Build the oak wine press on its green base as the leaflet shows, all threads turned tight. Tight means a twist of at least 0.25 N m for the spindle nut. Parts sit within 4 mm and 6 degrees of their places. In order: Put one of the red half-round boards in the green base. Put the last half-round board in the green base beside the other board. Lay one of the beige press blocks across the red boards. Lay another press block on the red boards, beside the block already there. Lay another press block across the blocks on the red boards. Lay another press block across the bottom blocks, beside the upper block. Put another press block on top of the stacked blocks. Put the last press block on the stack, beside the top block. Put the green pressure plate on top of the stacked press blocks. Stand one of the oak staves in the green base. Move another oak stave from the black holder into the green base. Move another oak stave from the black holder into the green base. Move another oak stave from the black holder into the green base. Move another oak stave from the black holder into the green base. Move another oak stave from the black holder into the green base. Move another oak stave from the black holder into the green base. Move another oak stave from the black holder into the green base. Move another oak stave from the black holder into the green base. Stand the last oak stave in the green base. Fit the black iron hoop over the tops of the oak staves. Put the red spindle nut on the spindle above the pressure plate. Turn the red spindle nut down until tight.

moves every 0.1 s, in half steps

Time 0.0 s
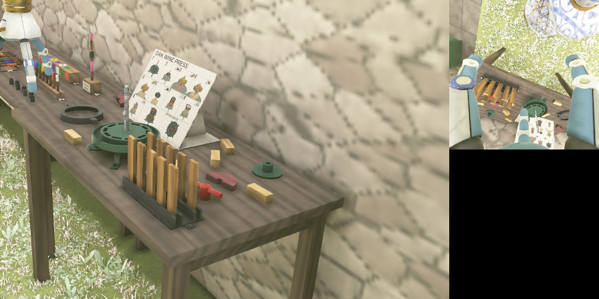C522 R390588558501600500446500584142t500418647i571541647m429541647e313536534

Rt500501500i502501499m498501499
Rt500503500i505503497m495503497
Rt500522506
Rt500533507i504502498m496502498
Rt500533505
Rt500537499
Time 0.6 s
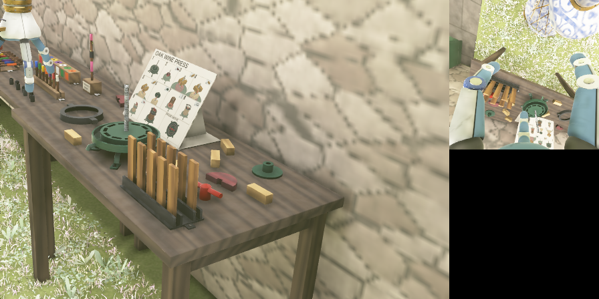C522 R390588558501600500446500584135t500449653i576544644m424544644e313536534

Rt500538492
Rt500537488
Rt500534483
Rt500530478
Rt500526474
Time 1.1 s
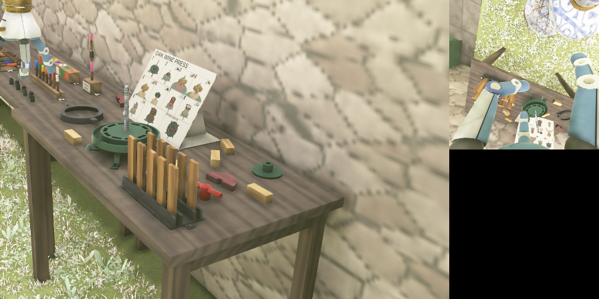C522 R390588558501600500446500584106t500507634i576544644m424544644e313536534

Rt500522469
Rt500513477
Rt500506487
Rt500502497 B501502500
Rt500501502 B503506500
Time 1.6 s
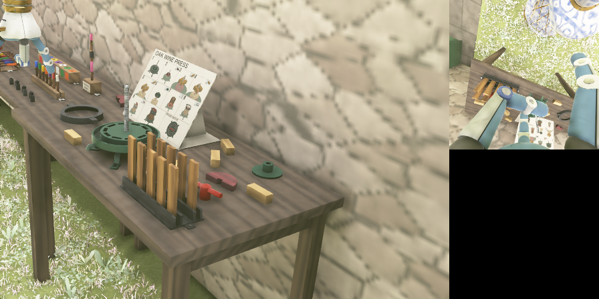C522 R390588558501600500446500584121t500529603i576544644m424544644e313536535

Rt500500499 B507512501
B511518501
Rt500499496 B514523501
Rt500499496 B517529502
B520534503
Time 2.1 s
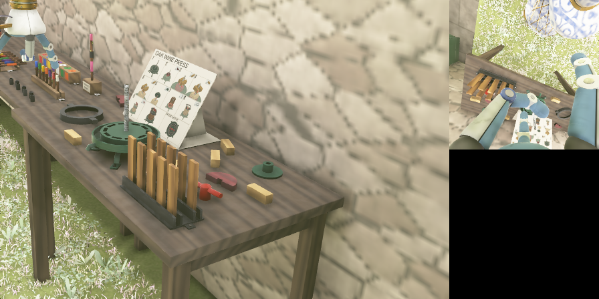C522 R390588571501600500446500584121t500528601i576544644m424544644e312536547

B523539502
B525543502
B527548503
Rt500500501 B530552504
B532555503
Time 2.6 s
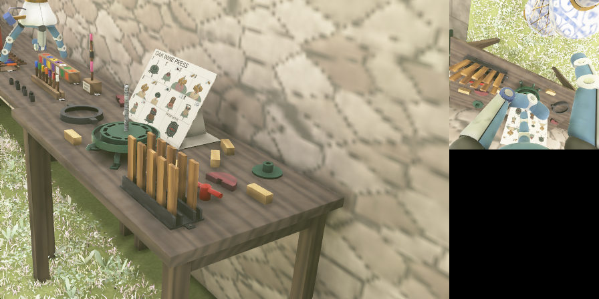C522 R388588601501600500445500583120t500528599i576544644m424544644e311536576

Rt500500502 B533557503
B534559504
Rt500500502 B535560504
Rt500500501 B536561503
Rt500500498 B536562503
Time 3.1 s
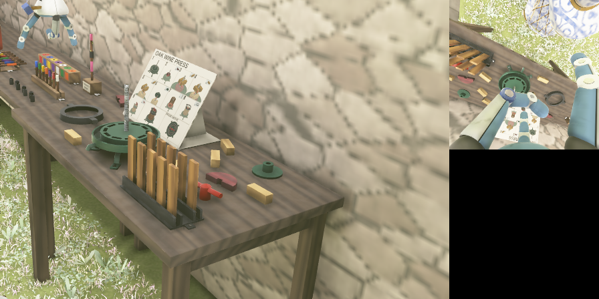C522 R385588640501600500444500583120t500528602i576544644m424544644e309536614

Rt500499497 B536562504
B535561504
B535559504
B534558504
B532556503
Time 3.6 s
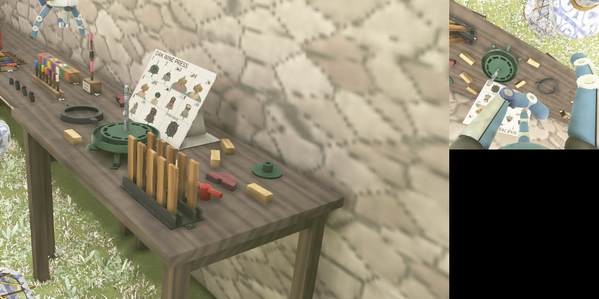C522 R382588680501600500442500582120t500527599i576544644m424544644e306536652

Rt500501500 B530552503
Rt500501501 B528548503
B526545503
Rt500500501 B524541502
Rt500500502 B521536502
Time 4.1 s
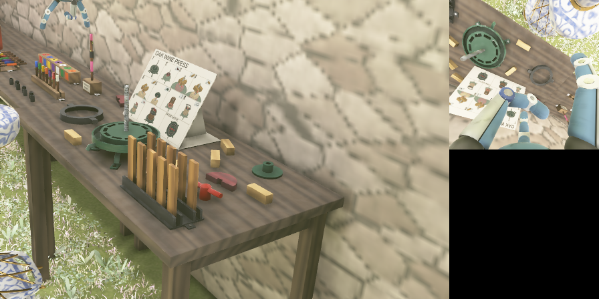C522 R379588711501600500441500581120t500528600i576544644m424544644e303536683

B518530502
B515525502
Rt500500497 B511519501
B508514501
B504508500
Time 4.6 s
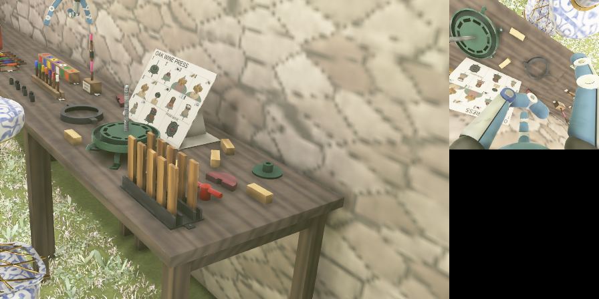C522 R377588726501600500441500581120t500528599i576544644m424544644e301536697

hold
hold
hold
Rt500500501
hold
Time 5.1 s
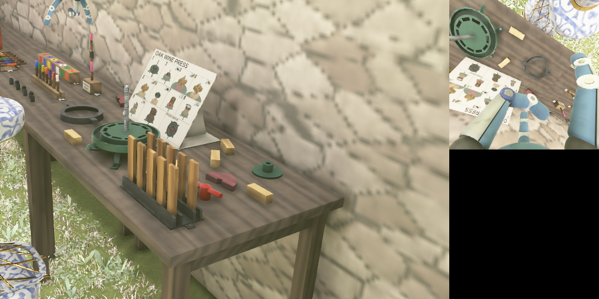C522 R377588726501600500441500581120t500528599i576544644m424544644e301536698

Rt500500501
Rt500500501
Rt500500502
Rt500500502
Rt500500501
R502502506t500500498
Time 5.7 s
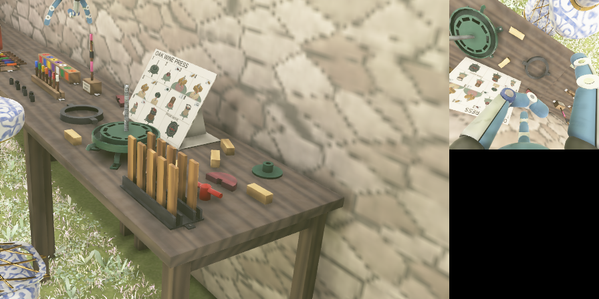C522 R377588726501600500441500581120t500528602i576544644m424544644e301536698

R507504521500498500500t500499497
R513516542499492498500
R522536569501480496500
R528552590502470493500
R531562597502464493500
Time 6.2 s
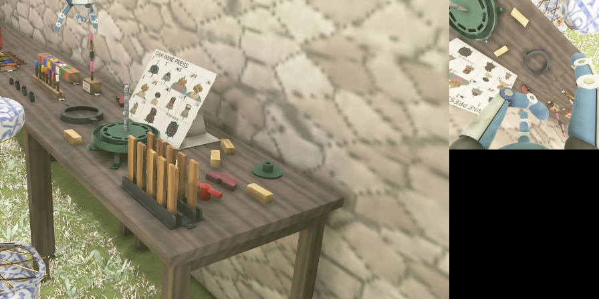C522 R382597743504600501428502570120t500527599i576544644m424544644e308536703

R531566599501462491500
R532568601503462491500t500501501
R531568599503464491500
R531570599501464491500t500501502
R531570599501462489500
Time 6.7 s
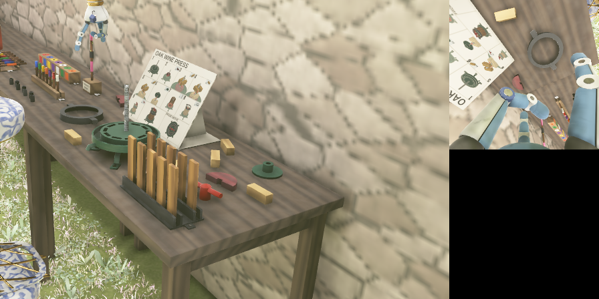C522 R391616770510599503409508541120t500528600i576544644m424544644e322541715

R531570599501462489500t500500502
R531570599501462489500t500500501
R531572599499462490500t500499498
R533574597498464488500
R532576595498464488500
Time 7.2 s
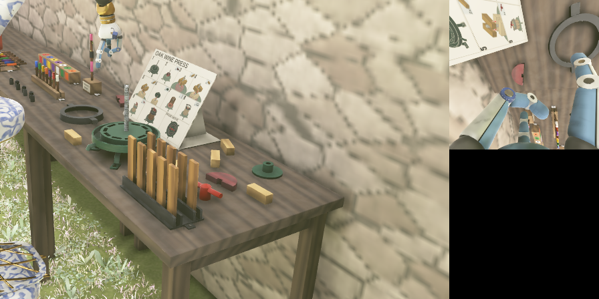C522 R400636797517598505402517507120t500527599i576544644m424544644e337554732

R530578593498464488500t500500499
R529582592498464488500
R527586586498464488500
R526590576496466489500
R520584557497472490500t500500501
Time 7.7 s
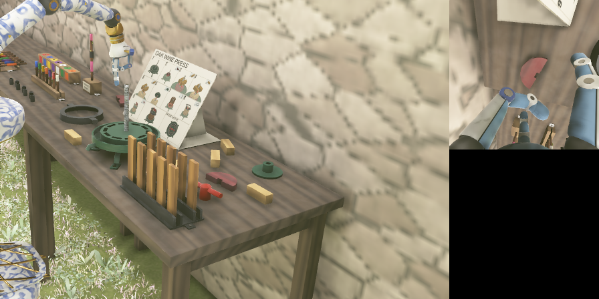C522 R407659820524597508406525475120t500527599i576544644m424544644e347575749

R510566532499480492500
R504542513500488494500t500501502
R501518504501494497500
Rt500501502
Rt500500501
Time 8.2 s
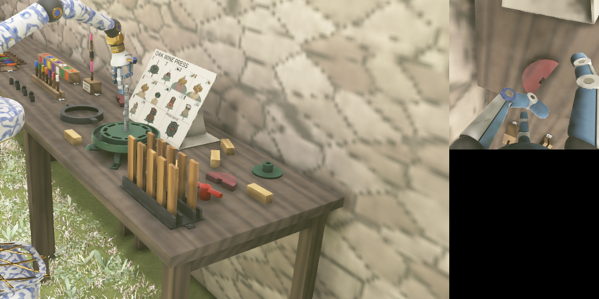C522 R408666823526596510409527468121t500528602i576544644m424544644e349582753

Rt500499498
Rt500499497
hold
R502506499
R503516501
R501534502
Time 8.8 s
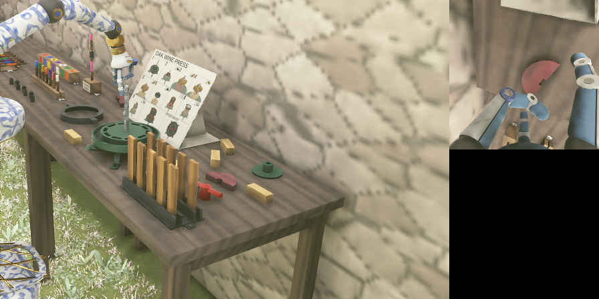C522 R409669823526596510409527468120t500527599i576544644m424544644e349583753

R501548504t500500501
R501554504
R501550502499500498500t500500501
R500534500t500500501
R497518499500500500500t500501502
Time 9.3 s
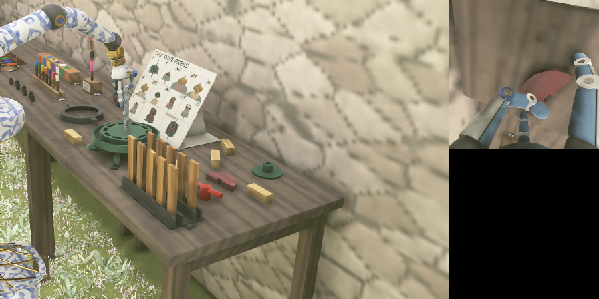C522 R409681824526596509410528468120t500528600i576544644m424544644e350589756

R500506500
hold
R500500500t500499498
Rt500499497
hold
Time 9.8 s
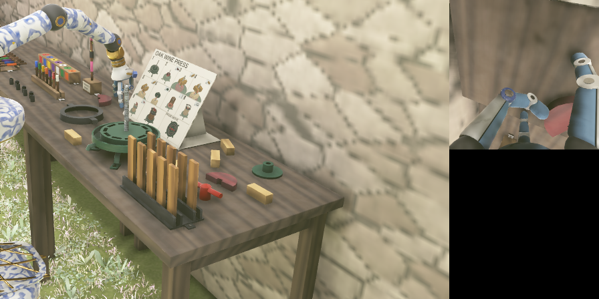C522 R409682824526596509410528468120t500528599i576544644m424544644e351590756

hold
R500490500
R500478500
R500456500t500500501
R499440498
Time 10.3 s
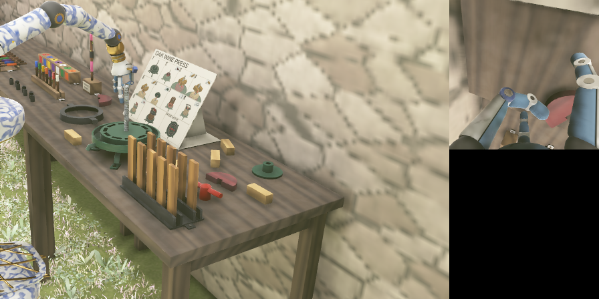C522 R409675824526596509410528468120t500528599i576544644m424544644e350587755

R497440499t500500501
R498454501t500500501
R498474501t500501502
hold
hold
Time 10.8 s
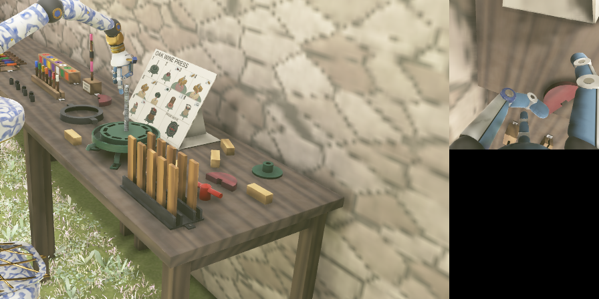C522 R408667824526596509410528468121t500528602i576544644m424544644e349583753

Rt500499498
Rt500499497 B500501500
B500507501
B499518503
R499500503 B498528505
B498532506
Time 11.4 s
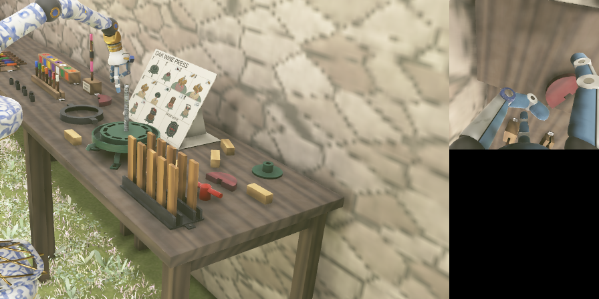C522 R403667830526596509410528467120t500528599i576544644m424544644e344583759

Rt500500501 B498528505
B499517503
Rt500500501
Rt500500501
Rt500501502
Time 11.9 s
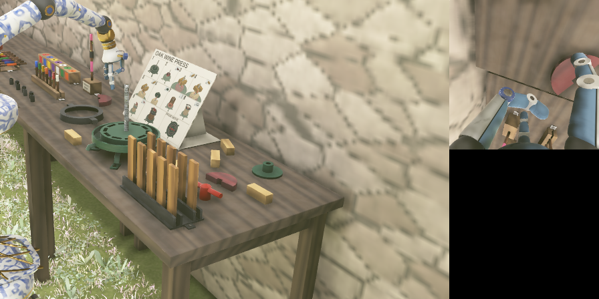C522 R397667837526596510410528466120t500528600i576544644m424544644e338583766

hold
Rt500500501
Rt500499498
Rt500499497
hold
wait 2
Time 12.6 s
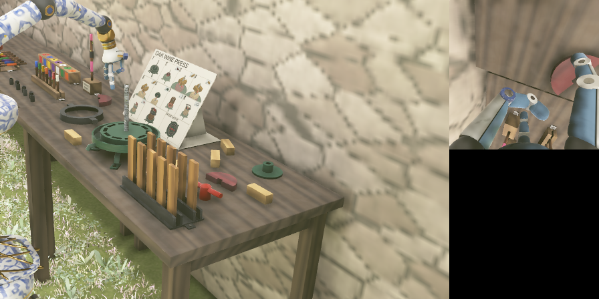C522 R396667837526596510410528466120t500527599i576544644m424544644e338583766

R497498490499502504500
R491500480496504514500t500500501
R484506463492506528500
R478512450488510542500t500500501
R479514446486512548500t500501501
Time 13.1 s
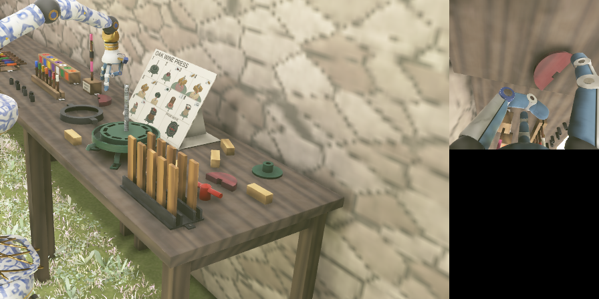C522 R392668828503600502404504471120t500528600i576544644m424544644e343585763

R479516448484510549500t500501502
R484516461488508535500
R490514476492504521500t500500501
R496506487t500499498
hold
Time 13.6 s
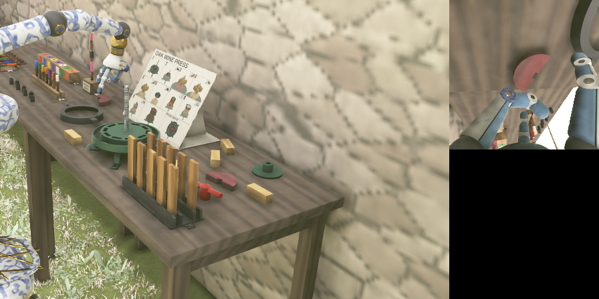C522 R389671821480598495405480476120t500528600i576544644m424544644e349597762

Rt500499498
R498500501
R498502501
R500508500
R502520499
R500538500501500502500t500500501
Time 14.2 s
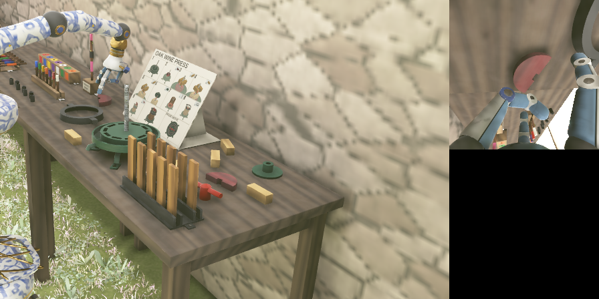C522 R388674821480598495405480476120t500527599i576544644m424544644e349598763

R500550500t500501501
R500554500t500501501
R500548500t500501502
R500530500
R500514500t500500501
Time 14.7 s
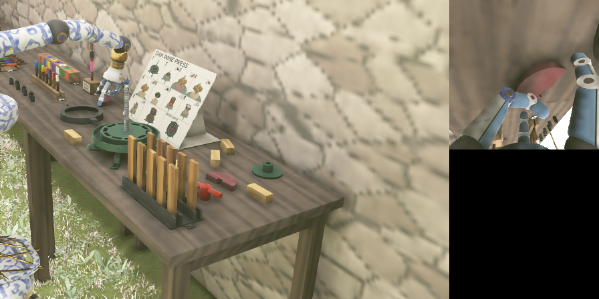C522 R388686821479598495405479476121t500528602i576544644m424544644e351605764

R500504500t500499498
Rt500499497
hold
hold
Ri495497503m505497503
R500500500i493496502m507496502
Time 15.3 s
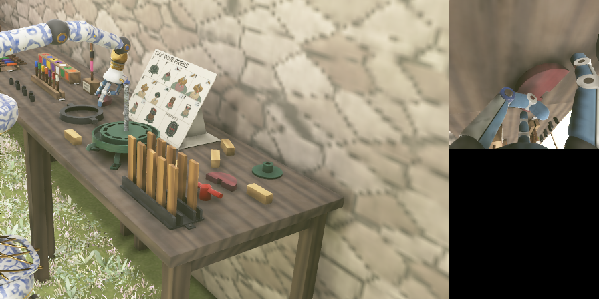C522 R388687821480598495405479476119t500527599i576543644m424543644e351605764

Rt500500501
Ri495497501m505497501
Ri494497501m506497501
Rt500501502i493496501m507496501
Ri493496500m507496500
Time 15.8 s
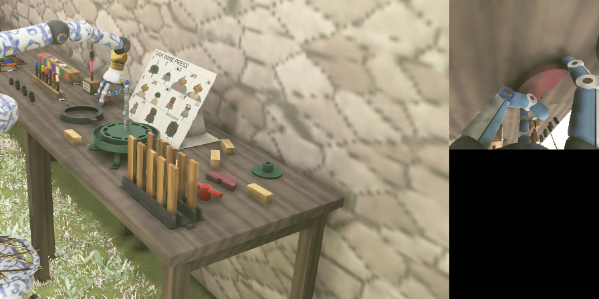C522 R388687821480598495405479476101t500528601i564537647m436537647e351605764

Rt500501502i494497500m506496500
Ri493497500m507497500
Rt500499498i490497500m510497500
Rt500499497i488497500m513498500
Ri484497501m516498501
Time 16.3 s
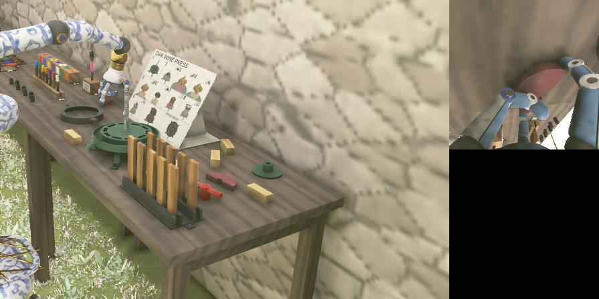C522 R388687821480598495405479476098t500528599i563534645m437534645e351605764

R500498500i480496502m521497502
R500492500i475496503m525497503
R500484500
R500464500
R499446503499504498500t500500501i492499502m507499502
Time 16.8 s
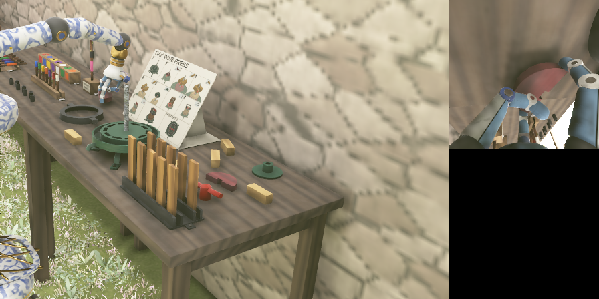C522 R388681821480598495405479476098t500528599i562534646m438534646e350603763

R489436512499526490500i489499502m511498502
R478432522500548481500t500500501i484498502m515497502
R472434530504560478500t500500502i480498503m520496502
R467440536505564477500i476497502m523496502
R466442540508566479500i473496502m525496502
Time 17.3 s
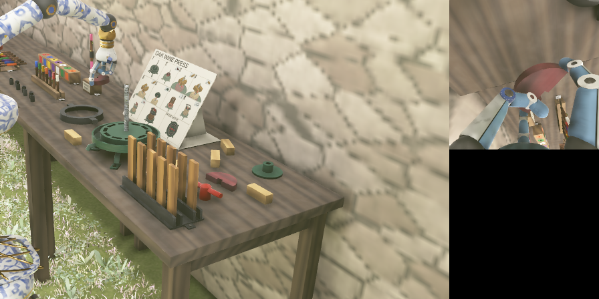C522 R382664829498600504403497524098t500528602i562535646m437535646e341581762

R465440542510566480500
R465440542513562481500
R465442541514554483500
R474452531512538490500
R485466519507522496500
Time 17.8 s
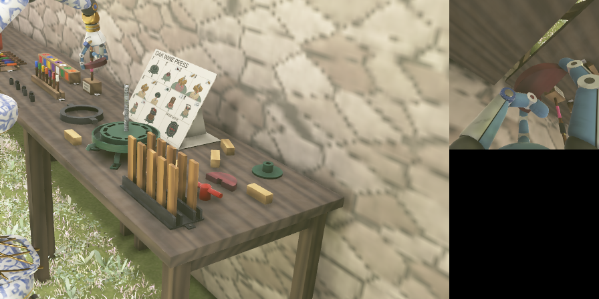C522 R375650839516598512425504566098t500528602i562535646m437535646e326568764

R494484508503510497500
hold
R500498500
hold
hold
B500497500
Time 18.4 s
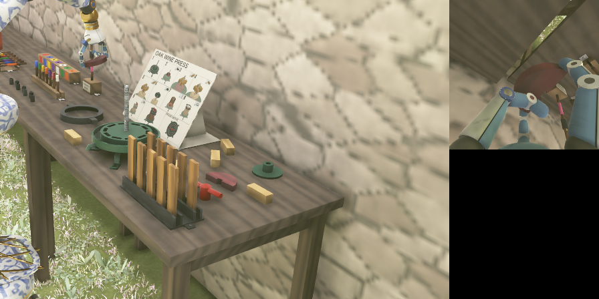C522 R374648840517598512427504568098t500528602i562535646m437535646e324567764

B500492500
B500485500
B500479500
B500474500
B500469500
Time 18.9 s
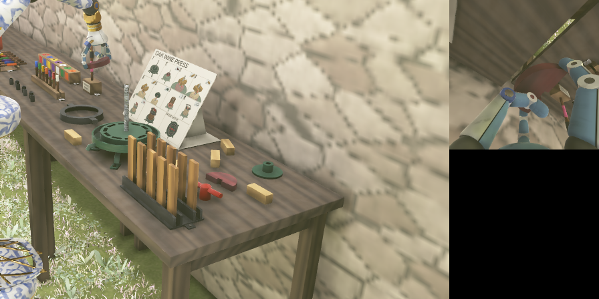C522 R379648833517598512427504568098t500528602i562535646m437535646e330567757

B500463500
B500458499
B500454499
B500450500
B500446500
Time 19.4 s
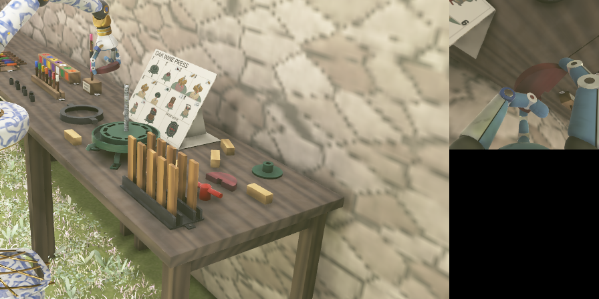C522 R394649814517598512427504568098t500528602i562535646m437535646e344567738

B500443500
B500440500
B500438499
B500437499
B500435500
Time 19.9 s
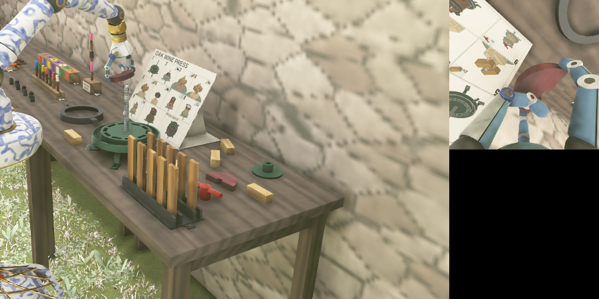C522 R414648787517598512427504568098t500528602i562535646m437535646e364567711

B500435500
B500434500
B500435499
B499436499
B499438500
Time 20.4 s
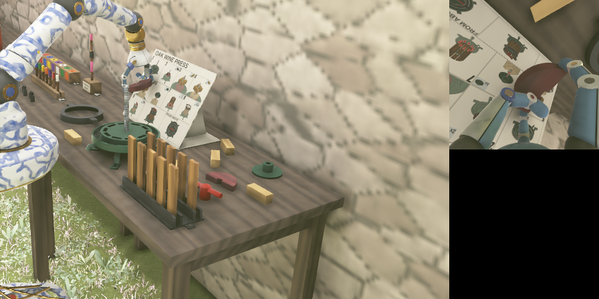C522 R436649758517598512427504568098t500528602i562535646m437535646e386567682

B500440500
B501442500
B500445500
B500449500
B500453499
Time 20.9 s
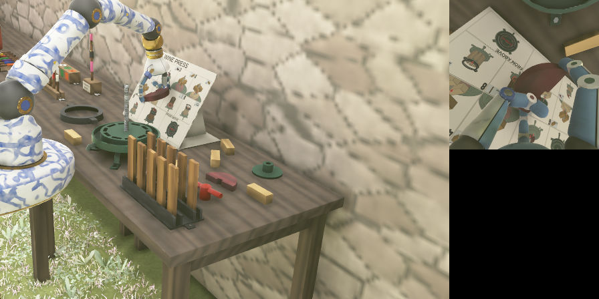C522 R454648733517598512427504568098t500528602i562535646m437535646e404567657

B500457499
B500462500
B500467500
B500473500
B500478500
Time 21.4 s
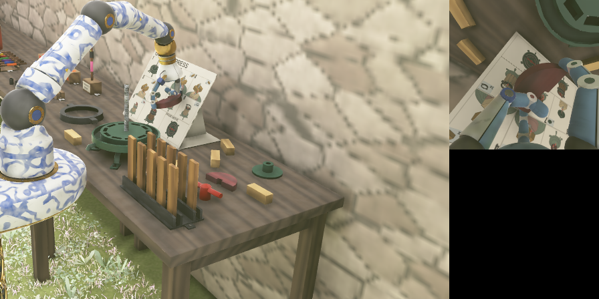C522 R467648717517598512427504569098t500528602i562535646m437535646e416567641

B500484500
B500490500
B500495500
hold
hold
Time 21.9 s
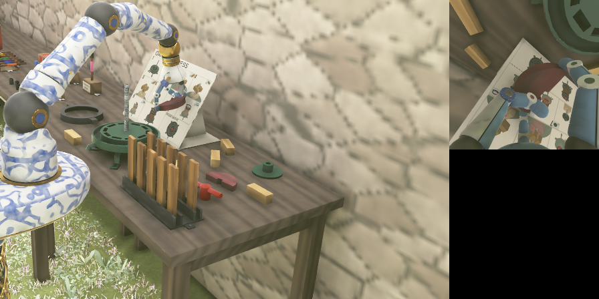C522 R470648713517598512427504568098t500528602i562535646m437535646e419567637

R497484499
R494464494
R481438479501506502500
R467422462503516501500
R453418446505526503500
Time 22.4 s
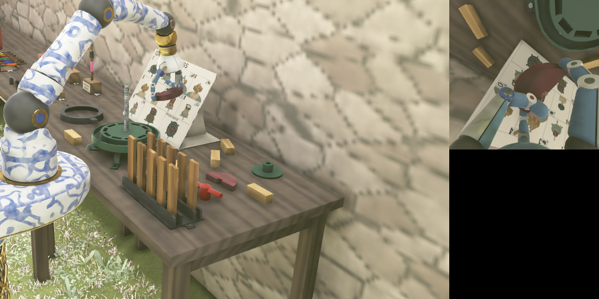C522 R466637709517598513431503573098t500528602i562535646m437535646e415559632

R445424438506536505500
R437436434504542507500
R432444429506546506500
R431456427507550508500
R429466428507554508500
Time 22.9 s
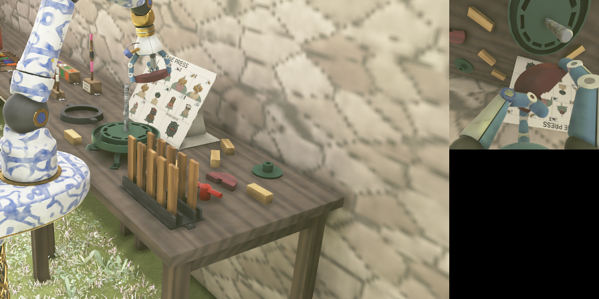C522 R448620690517598513465494593098t500528602i562535646m437535646e399543612

R428480432507556508500
R427494435509558508500
R428510439509562510500
R430524444509564510500
R436542455509564510500
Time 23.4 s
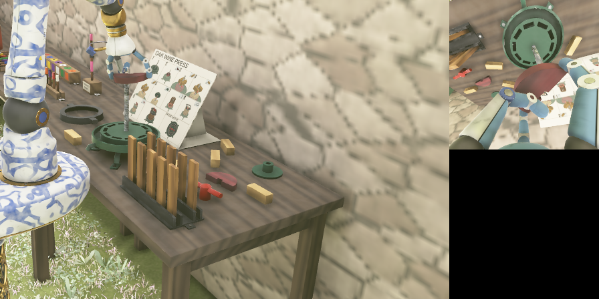C522 R429620674518598513521483596098t500528602i562535646m437535646e387536594

R440558464509562510500
R449574478509558510500
R457586489509556508500
R469598501507550508500
R480604510506542506500
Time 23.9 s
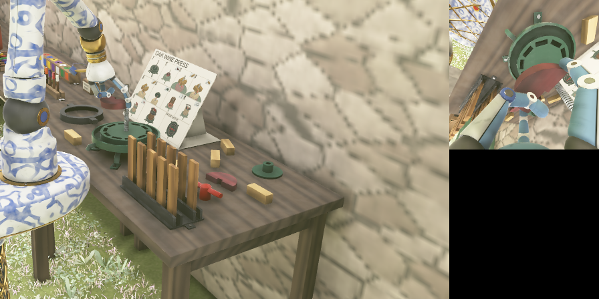C522 R416642669517598512569479570098t500528602i562535646m437535646e387537595

R496604522506528505500
R509594529
R519568526503504501500
R521536519
R511514509
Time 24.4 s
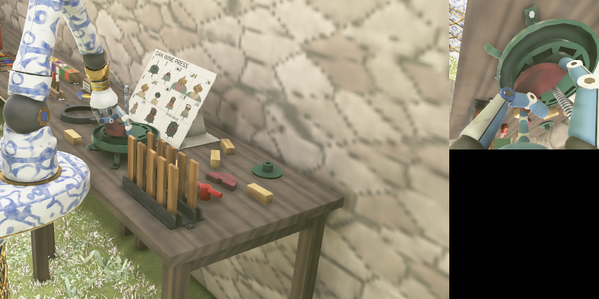C522 R418663675516598512578480559098t500528602i562535646m437535646e393542614

hold
hold
hold
hold
R501498504
R503498510499500503500
